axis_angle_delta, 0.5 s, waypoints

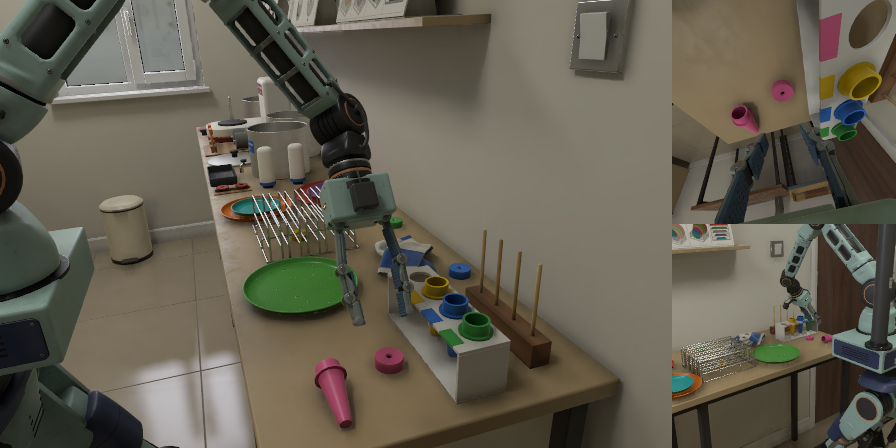R 501 -123 111, -1 -59 -81, 100 -3 1, 57. Base. Camera 284 -669 466, 26 89 -37, 95 -30 -5

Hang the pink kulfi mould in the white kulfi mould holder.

position: -7.7 3.6 -3.2; rotation: 0.98 0.04 -0.19 6.9
base: 0.0 0.0 0.0
